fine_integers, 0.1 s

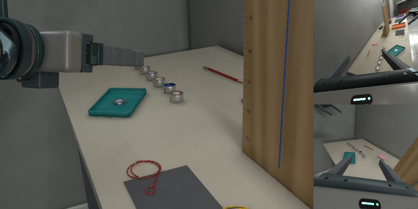R 571 -370 984, 69 65 -32, 70 -72 4, 108. L 698 239 1096, 54 -78 -32, -84 -49 -24, 128. Camera 464 -948 1140, 29 88 -39, 94 -34 -7
57066,-37027,98381,-20884,-8837,-15213,10753,69817,23914,109641,18623,-12932,15300,12800

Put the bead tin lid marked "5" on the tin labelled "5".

58635,-30866,96183,-22354,-8532,-14248,10253,69819,23910,109641,18606,-12926,15313,12800
